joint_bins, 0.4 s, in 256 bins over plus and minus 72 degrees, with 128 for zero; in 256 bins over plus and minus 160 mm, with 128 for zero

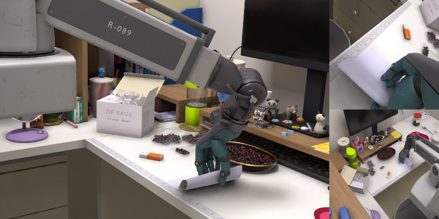R joints 21 66 29 21 -79 -120, 458 -102 771, -2 -23 -97, -6 97 -22, 42, tips 15 21 121, 21 81 123, 4 76 122, -13 76 119, -28 78 107. Torso joints 696. Camera -219 -872 1189, 55 80 -25, 83 -56 4

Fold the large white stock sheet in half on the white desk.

126 129 124 123 131 131 116 128 127 128 128 128 128 128 126 129 128 127 128 129 126 128 128
